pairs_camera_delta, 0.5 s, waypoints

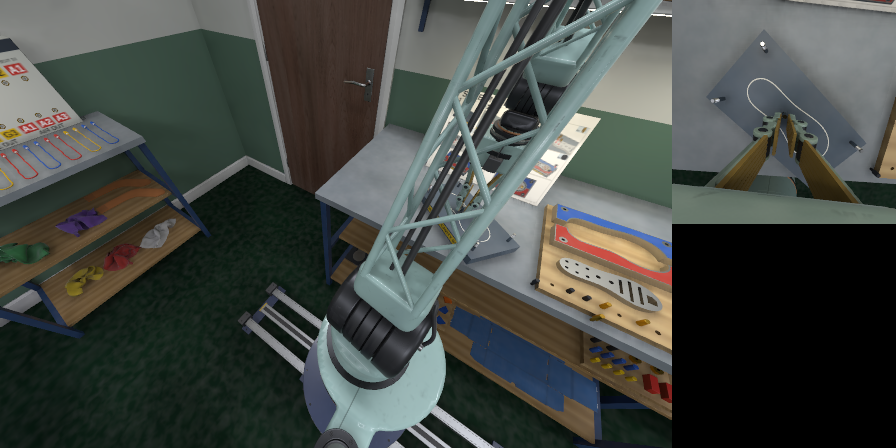R 421 -63 729, 0 63 77, 79 47 -38, 13. Base. Camera 595, 0 -63 -77

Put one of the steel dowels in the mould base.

position x=+2 y=-8 z=-7 rotation rx=+0.0 ry=+0.1 rz=+0.0 grip=+5 | base forward=+0 left=+0 turn_left=+0.0
